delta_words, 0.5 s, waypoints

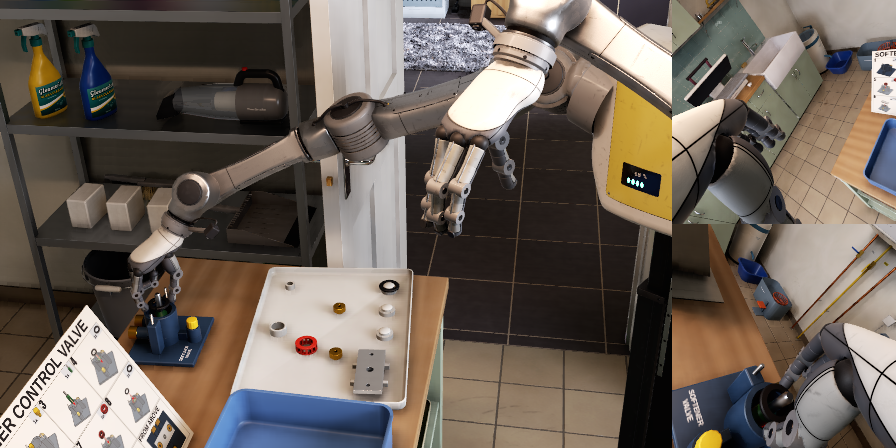R -404 994 1462, -3 100 -1, -88 -3 -48, 24, tips 14 21 134, 17 76 135, 7 47 72, -11 45 63. L 121 470 866, 0 100 0, 70 0 71, 104, tips 9 10 133, 25 -112 135, 7 -113 135, -11 -113 131. Base. Camera 1096, -3 50 87, 100 5 0

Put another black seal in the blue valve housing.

R down 6 tipaway 0 close 15t498507499i500494499m500500500r500499501 L right 0 B500500500
